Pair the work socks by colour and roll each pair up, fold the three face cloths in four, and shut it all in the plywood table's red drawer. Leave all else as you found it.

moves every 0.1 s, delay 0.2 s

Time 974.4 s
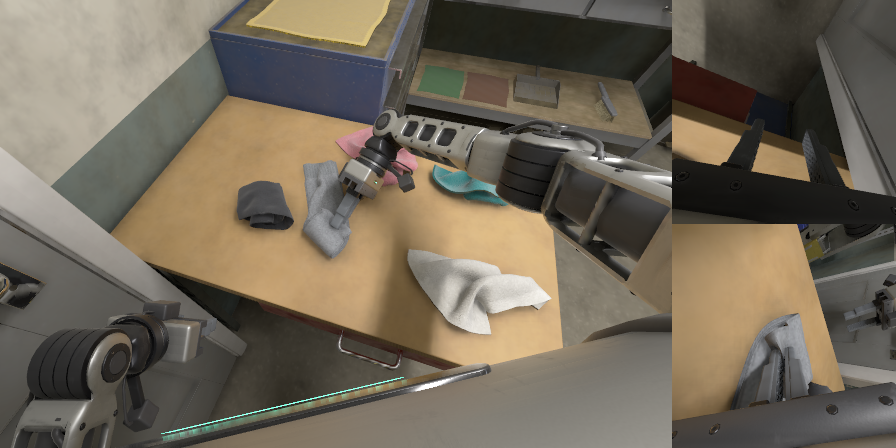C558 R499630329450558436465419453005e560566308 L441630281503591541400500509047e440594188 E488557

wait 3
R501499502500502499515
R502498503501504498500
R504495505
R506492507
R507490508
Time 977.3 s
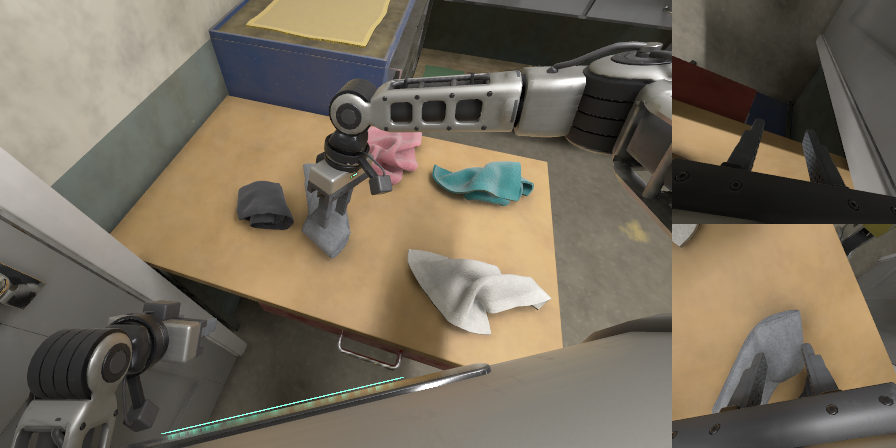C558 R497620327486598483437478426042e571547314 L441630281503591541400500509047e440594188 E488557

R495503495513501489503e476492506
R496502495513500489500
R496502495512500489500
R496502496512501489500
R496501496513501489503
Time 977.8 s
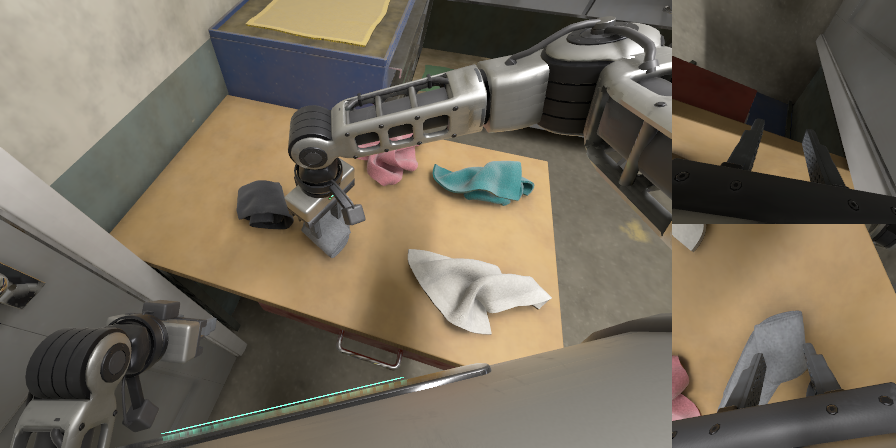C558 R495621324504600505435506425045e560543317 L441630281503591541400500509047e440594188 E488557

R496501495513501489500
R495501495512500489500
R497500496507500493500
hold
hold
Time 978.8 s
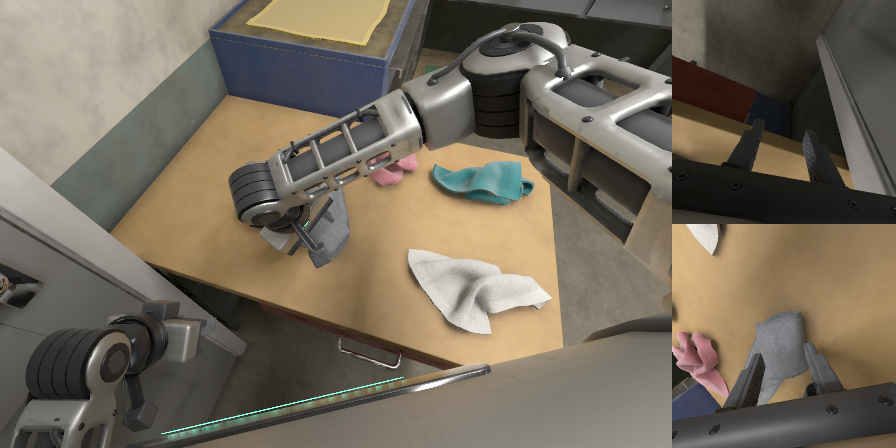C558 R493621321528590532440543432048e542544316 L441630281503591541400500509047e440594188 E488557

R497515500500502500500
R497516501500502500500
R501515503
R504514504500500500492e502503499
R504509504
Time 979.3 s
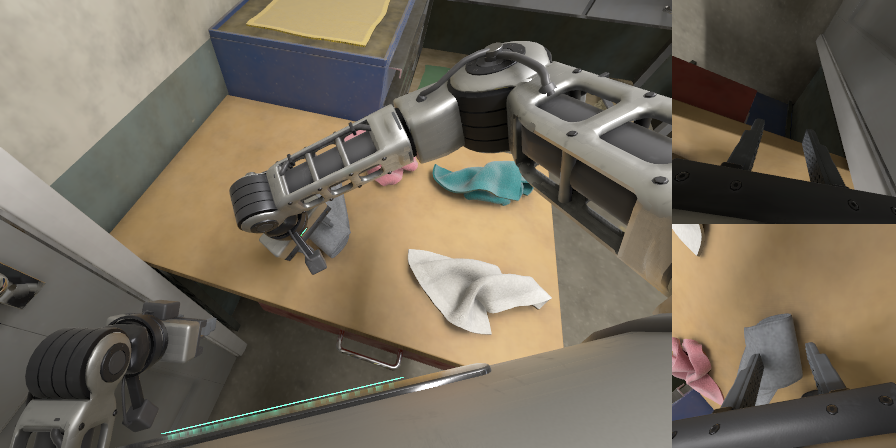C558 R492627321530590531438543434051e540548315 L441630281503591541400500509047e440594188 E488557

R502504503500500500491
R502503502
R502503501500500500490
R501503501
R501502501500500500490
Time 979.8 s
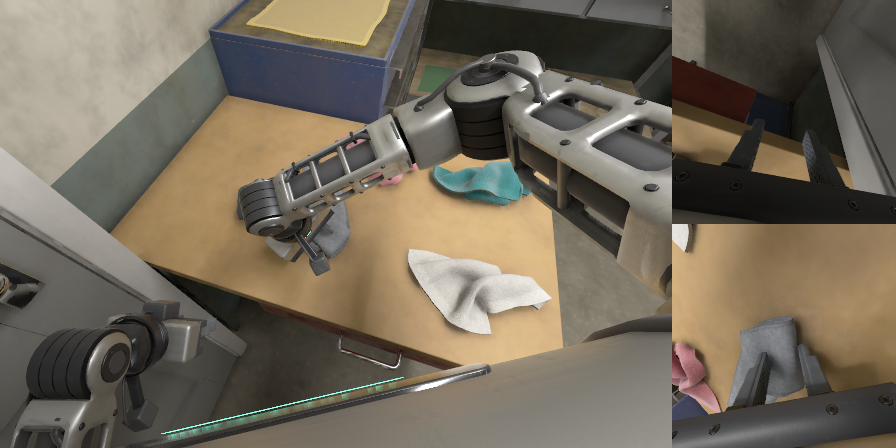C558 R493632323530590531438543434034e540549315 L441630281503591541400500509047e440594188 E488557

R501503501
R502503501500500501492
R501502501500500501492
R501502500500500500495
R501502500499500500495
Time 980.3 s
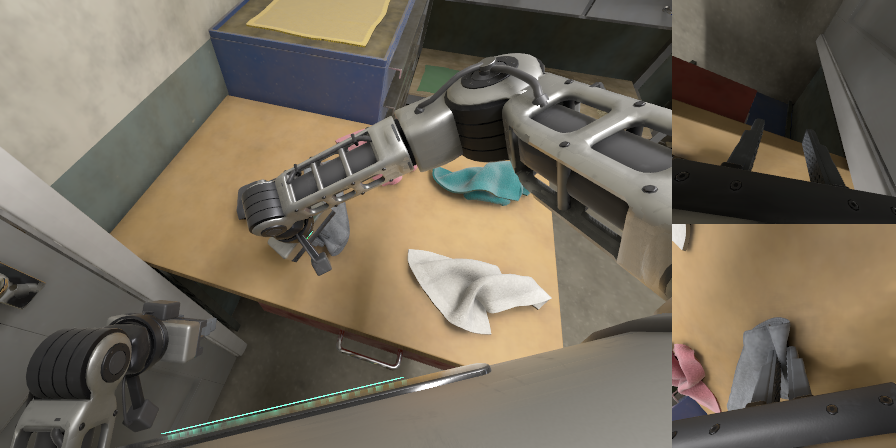C558 R494633324529590531438543435009e541550315 L441630281503591541400500509047e440594188 E488557

hold
hold
hold
hold
R500499490496501503500
R500497479492501507500
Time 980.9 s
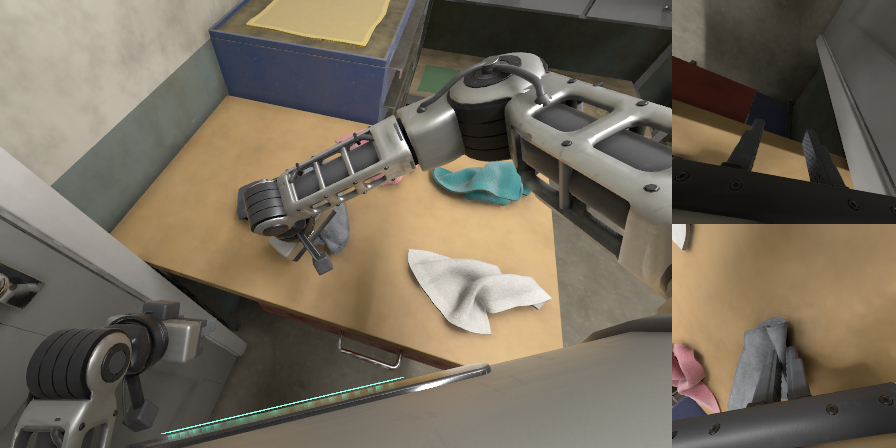C558 R494633324529591531438543434008e541550315 L441630281503591541400500509047e440594188 E488557

R499497474491501508500
R498499474491500508500
R497500474491500508500
R498500474491501508500e515502500
R498499474491501509500e515501500
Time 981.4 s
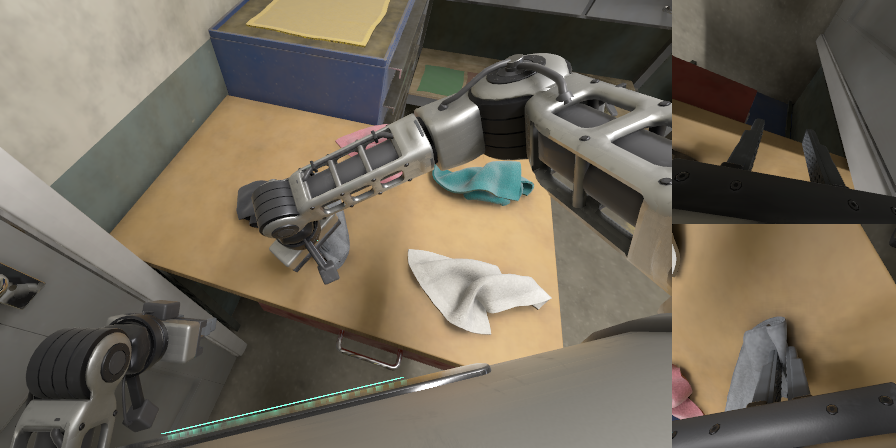C558 R493632314519596520434528431008e548550315 L441630281503591541400500509047e440594188 E488557

R498499474491500509500
R498499474491500508500 L500500500
R498499476492500507500
R499500485495500505500
hold
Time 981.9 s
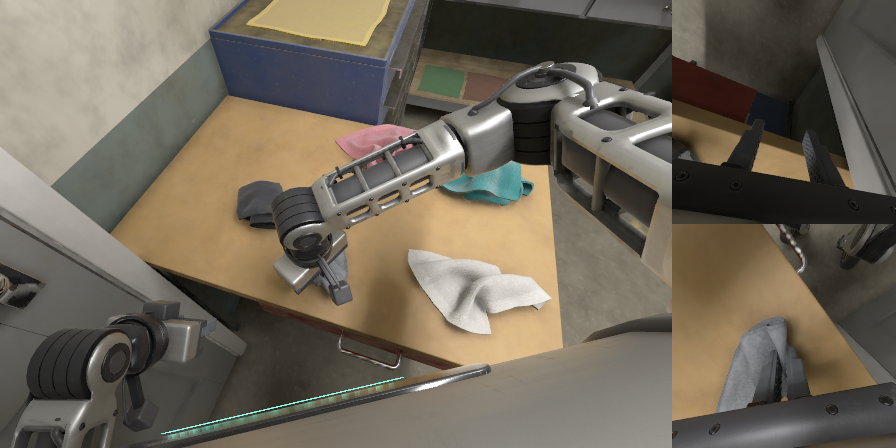C558 R492631300505600504431506428008e556552315 L441630281503591541400500509047e440594188 E488557

hold
hold
R500500500
R500499500499500500500
R500493500495498502500
R500487500492497503500
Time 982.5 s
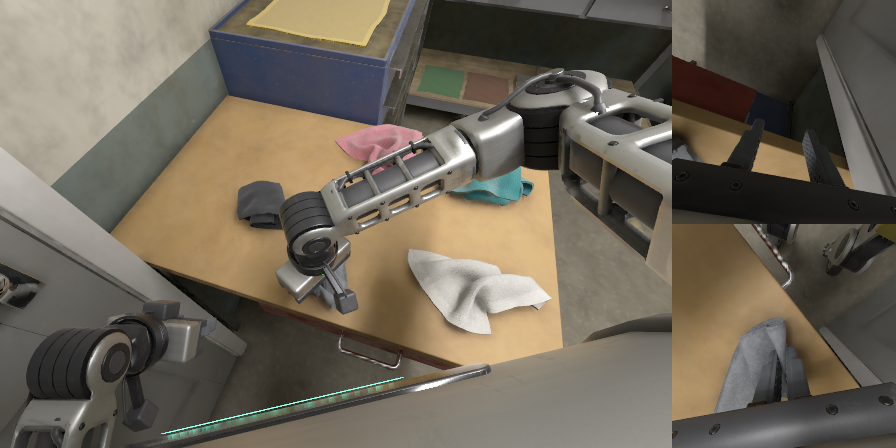C558 R492631296500600500431500428008e558553314 L441630281503591541400500509047e440594188 E488557

R500484500490496503500
R500484501490495503500
R500488503489493505500
R500492505489491506500
R501494506489489506500
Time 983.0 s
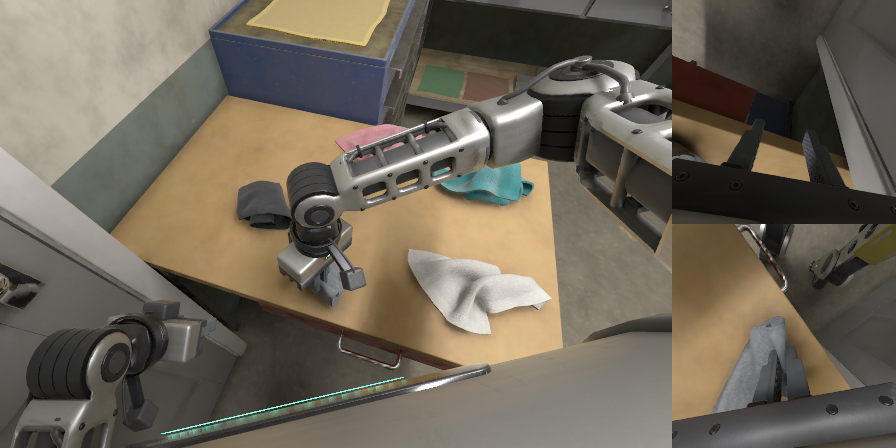C558 R492625296497599488435489425007e562551315 L441630281503591541400500509047e440594188 E488557

R501494505488489506500
R501493505488489506500
R501494507489489506500
R501498509490489507500
R501501512490490508500
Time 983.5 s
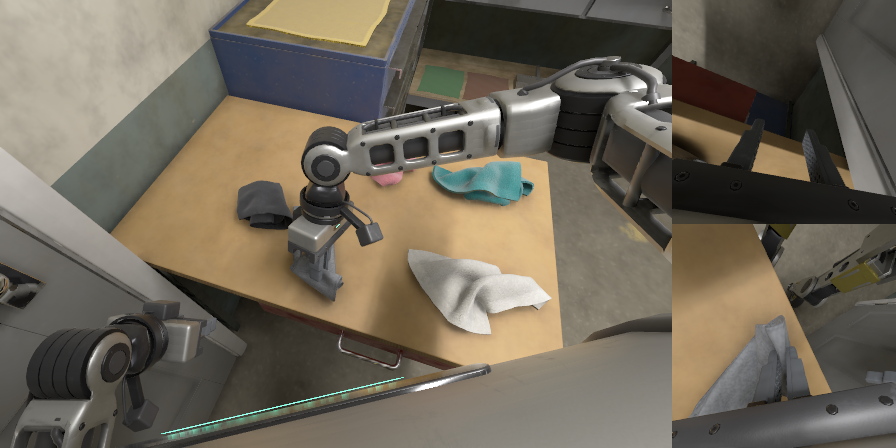C558 R493620299491593464453464419007e567551314 L441630281503591541400500509047e440594188 E488557

R501503513490492509500
R501503513490492510500
R501503513491491510500
R501503514491492509500
R501505514492493507500
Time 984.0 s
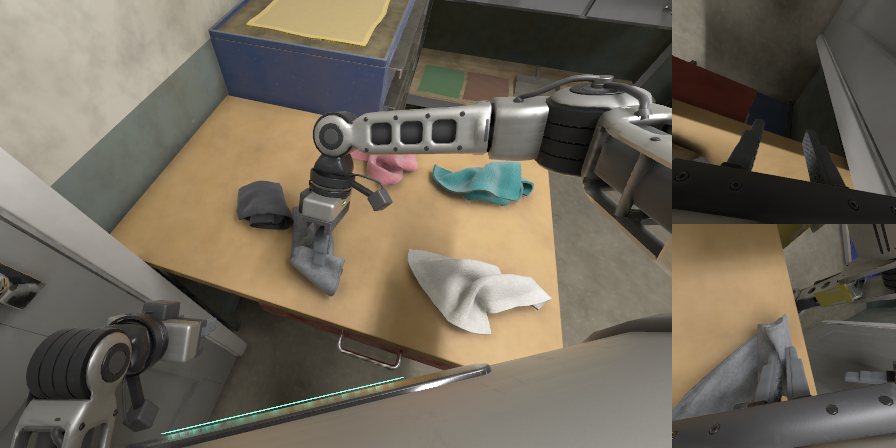C558 R493621305485582445474443422007e567555313 L441630281503591541400500509047e440594188 E488557

R500508514493495506500
R500510514493495505500
R500510514493496505500
R500510514493496505500
R500509513494496505500
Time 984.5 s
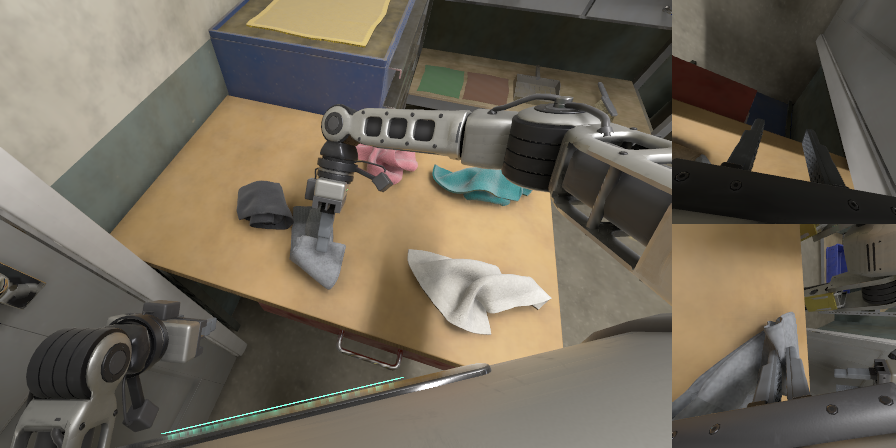C558 R493624313482571432491430430007e558560311 L441630281503591541400500509047e440594188 E488557

R500505508496497503500
hold
hold
hold
hold
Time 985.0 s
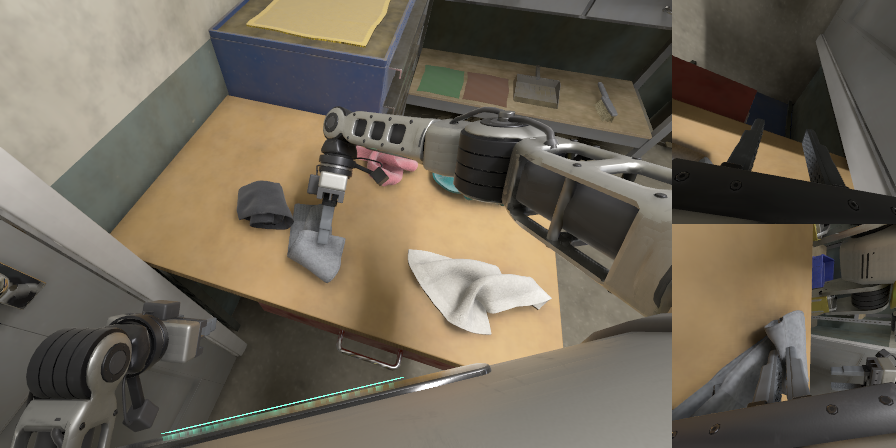C558 R493627318482563424500423436007e546563310 L441630281503591541400500509047e440594188 E488557

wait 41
R497502501501500501500
R493503501502500502500
R491503501503500502500
R492503502503500501500
R495502501
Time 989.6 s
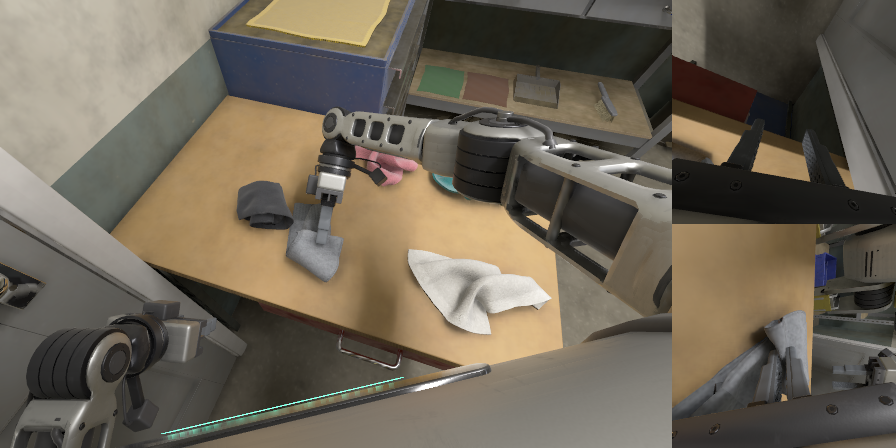C558 R492628318481564425500424435007e545563310 L441630281503591541400500509047e440594188 E488557

R498501501
hold
hold
R500498499502499501516
R499496499503499501500
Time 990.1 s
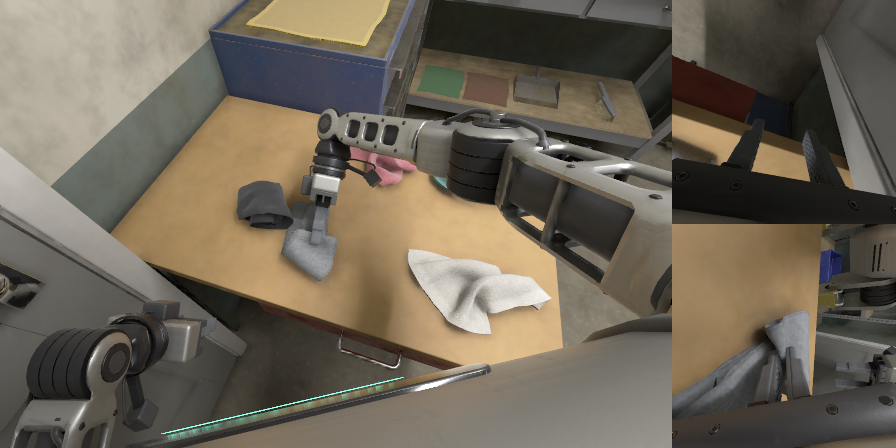C558 R490629319480566427501426433007e544563309 L441630281503591541400500509047e440594188 E488557

R500493503502499500500
R501491506
R502489507
R502489506
R502493504
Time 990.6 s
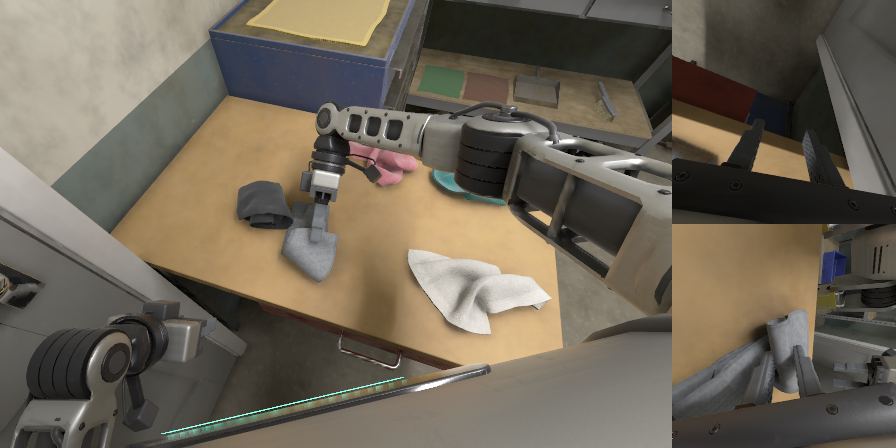C558 R490626320481568429502428431023e546561310 L441630281503591541400500509047e440594188 E488557

hold
hold
hold
R499496499506501498505e515491505
R499492499512502497511
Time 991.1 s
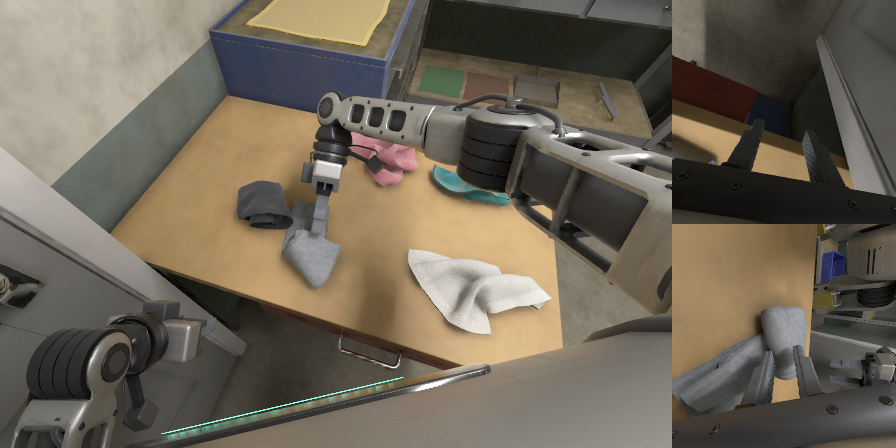C558 R490623322481568429502428431023e546560311 L441630281503591541400500509047e440594188 E488557

R500489498514502496500
R500488498514502496506
R499488498514502496500
R499489498514502496500
R500495496514503495500
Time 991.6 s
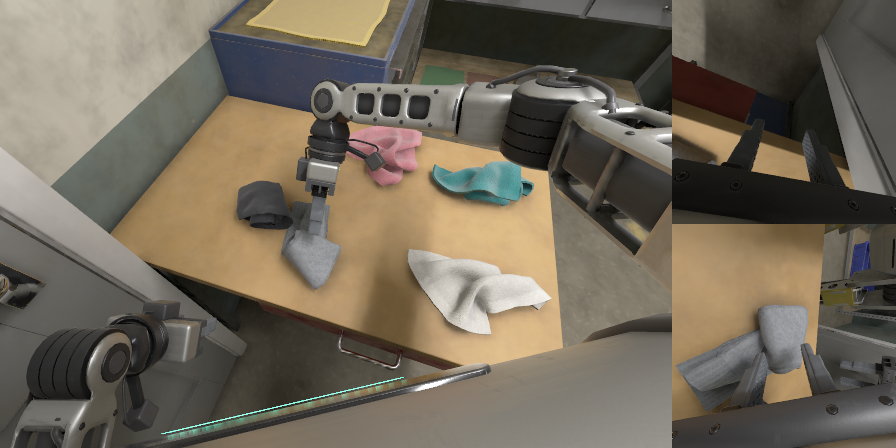C558 R490618321484583446496445417040e557554314 L441630281503591541400500509047e440594188 E488557

R500502494515503495504
R500504492516504495500
R500504492517504495500e503488503
R500504492517504494500e498486504
R500503492517503494504
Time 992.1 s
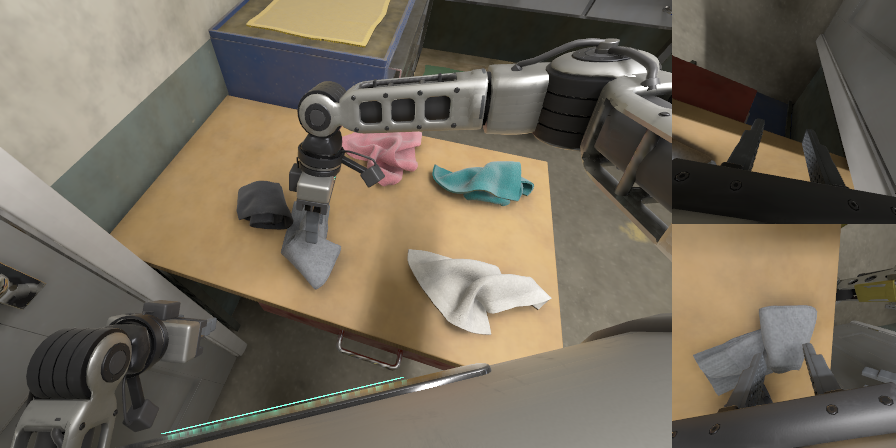C558 R490617318489596473486472405044e563548316 L441630281503591541400500509047e440594188 E488557

R500503492516503495500
R500503492516504495500
R501502492517504494500
R500502492517504494505
R500502492516504495500
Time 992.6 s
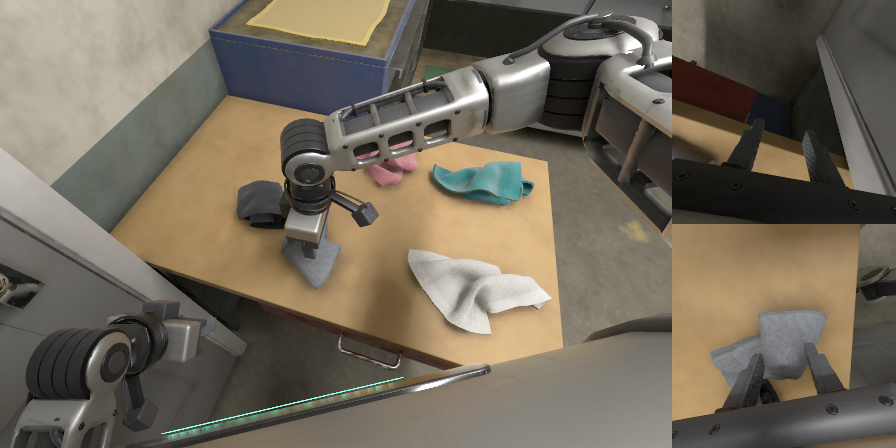C558 R490619314499600505479505402048e560542317 L441630281503591541400500509047e440594188 E488557

R501501492516504495500
R501501492517504494500
R500501492516504495500
R500500495510502497500
hold
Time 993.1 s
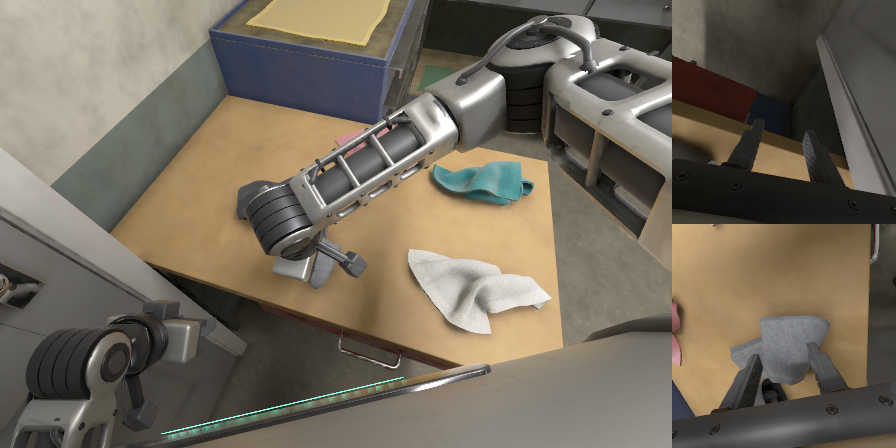C558 R490620309510593536474537411053e548543317 L441630281503591541400500509047e440594188 E488557

hold
hold
R496504502500506500500
R493508505500512500500
R492509505499514500500e487507496
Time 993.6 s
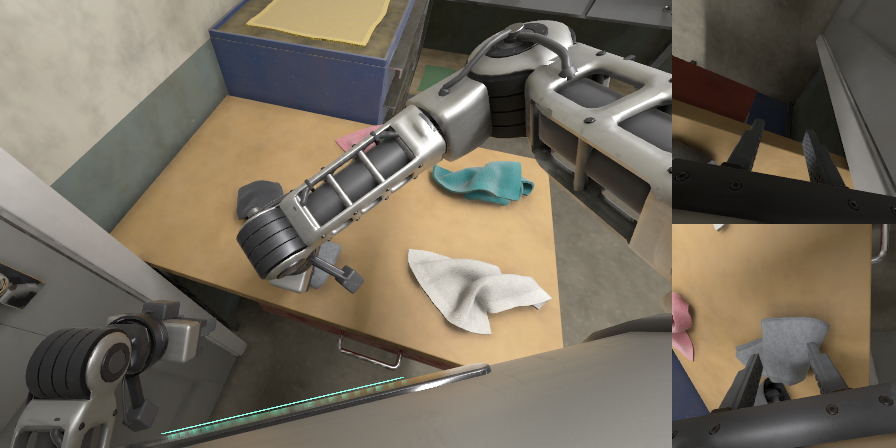C558 R490620309512591541473543414053e544544317 L441630281503591541400500509047e440594188 E488557

R492509505499514500500
R491509505500514500500
R492510505500513500500
R497510505500508500500
R501511505500502500497
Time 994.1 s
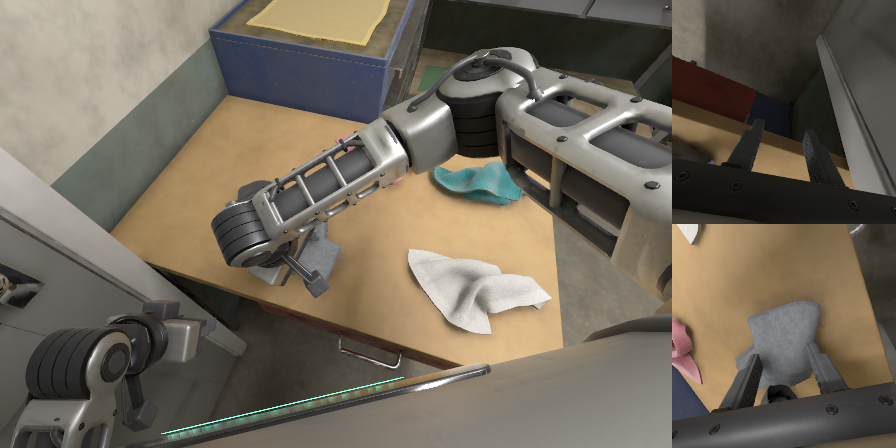C558 R486625311523591536452542423053e538548314 L441630281503591541400500509047e440594188 E488557

R504512505500500500500
R504512505500500500490
R502508504500500500490
R501505502500500500490
R502504501500500500490
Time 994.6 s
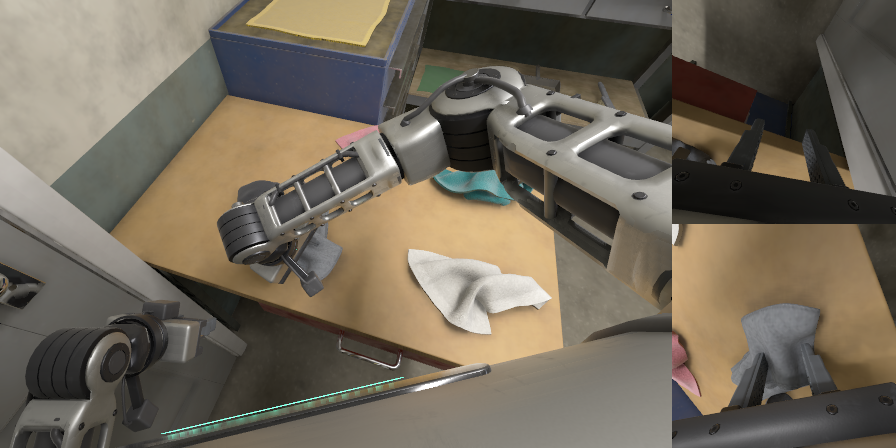C558 R486631314524591534448542426040e537552313 L441630281503591541400500509047e440594188 E488557

R502503502500500500490
R502503502500500500490
R501504502500500500490
R501504501500500500490
R501504501
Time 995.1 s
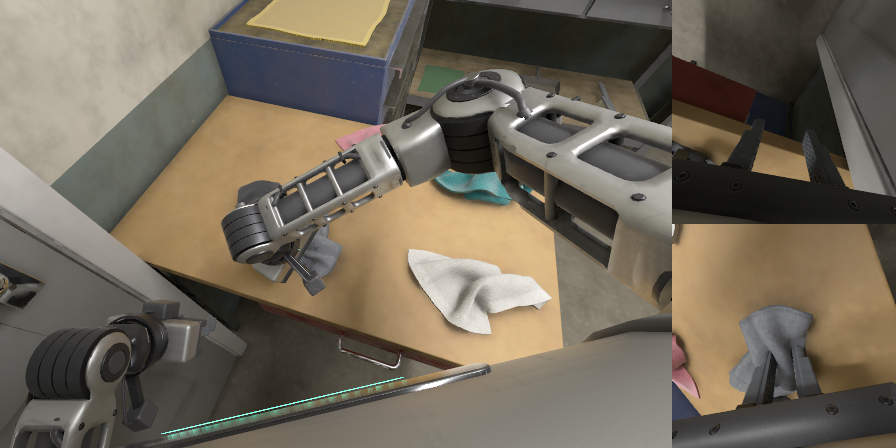C558 R487632315524591534448542426013e537553313 L441630281503591541400500509047e440594188 E488557

R502503501500500500493
R502503501500500500493
R501503501500500500495
R501503501499500500495
R501503501499500500495
hold
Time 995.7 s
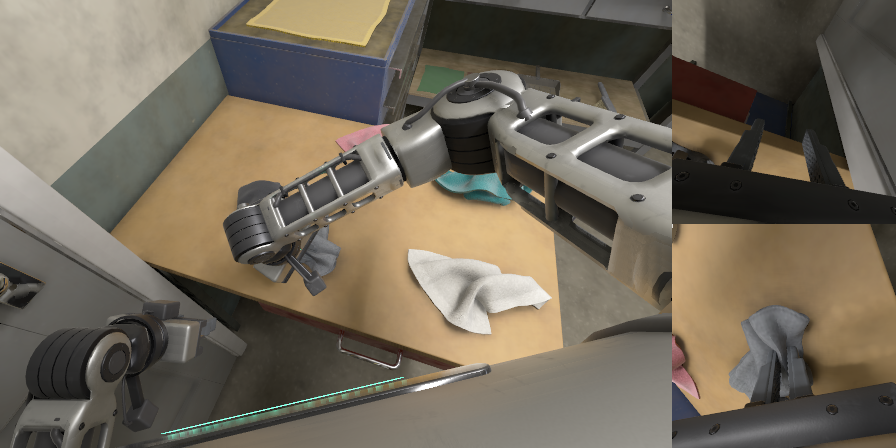C558 R487632315524591535448542426010e538553313 L441630281503591541400500509047e440594188 E488557

hold
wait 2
R501496498494498503500
R501489495488496507500
R502486494485495509500
R501484492485495509500
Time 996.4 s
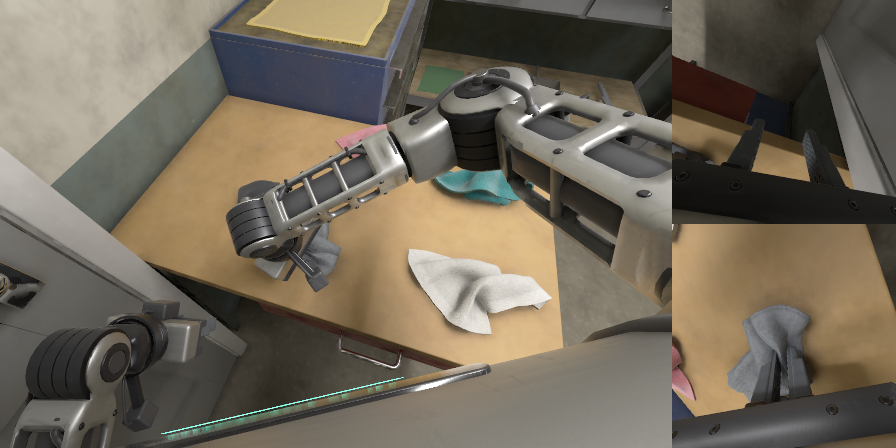C558 R487631314521593530448536422010e539552313 L441630281503591541400500509047e440594188 E488557

R501486489487493508500
R502490485488490506500e518492503
R503493482489489504500e515494502
R503493482489489504500
R503493482489489504500
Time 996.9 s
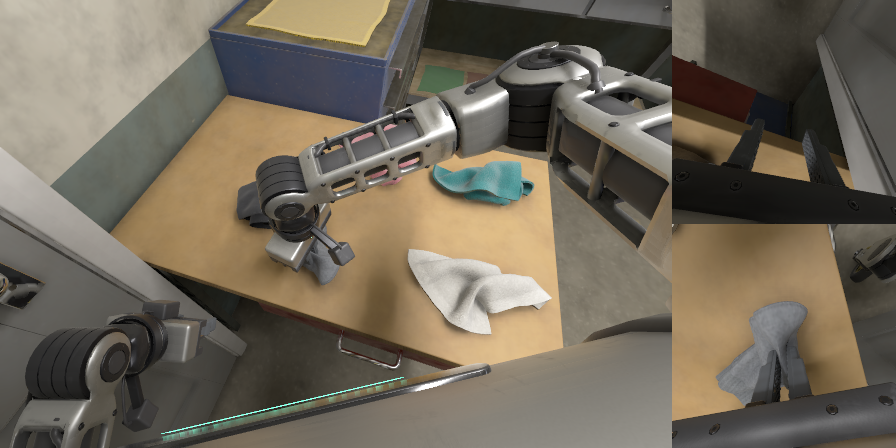C558 R488624308505600507457509410009e553548316 L441630281503591541400500509047e440594188 E488557

R504492482489489504500
R504492482488489504500
R504493484489490504500
R503496490493494503500
hold
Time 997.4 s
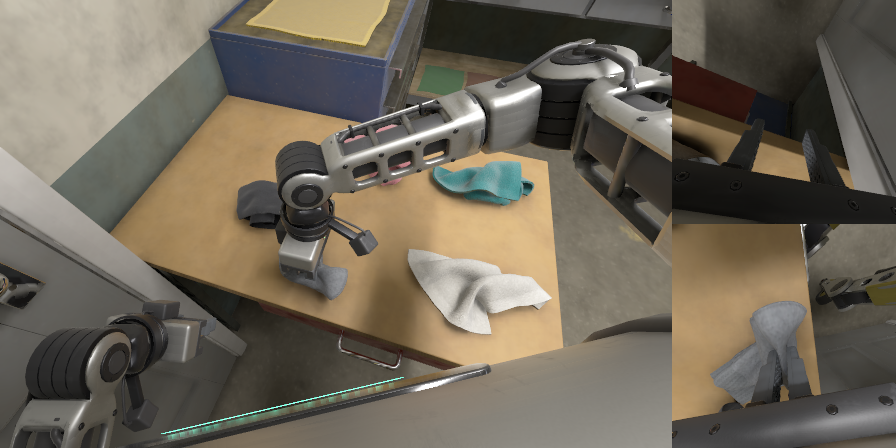C558 R490620299498599487476487404009e560548316 L441630281503591541400500509047e440594188 E488557

hold
R499500500
hold
R500500500500499500500
hold
